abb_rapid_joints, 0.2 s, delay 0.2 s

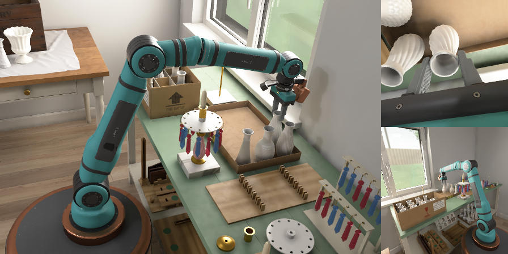R joints 17 17 84 0 79 -7, 797 -227 147, 0 0 -100, 18 98 0, 42. Base. Camera -269 -1169 962, 47 69 -55, 85 -53 6
MoveAbsJ [17.2,17.3,83.7,0.3,78.8,-6.7], vmax, fine, tool0;
g_MoveTo 42.4;
Set_base [0.0,0.0,0.0];

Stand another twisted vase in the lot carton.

MoveAbsJ [17.1,17.0,81.3,0.2,81.5,-6.6], vmax, fine, tool0;
g_MoveTo 32.9;
